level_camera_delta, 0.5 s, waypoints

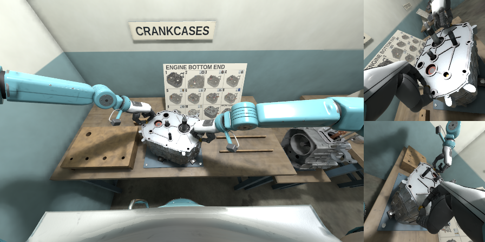R 81 469 260, 0 100 0, -90 0 44, 1, tips 18 34 107, 19 55 108, 6 45 63. L -169 468 358, 0 100 0, -84 0 -54, 0, tips 19 -34 107, 19 -55 108, 6 -44 69. Base. Camera 654, 0 79 61, 100 0 0

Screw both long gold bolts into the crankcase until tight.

R502502500500536499499t501508496i502491495m500500500 L500501501500545500499t499496499i501504498m500500500 B500500500
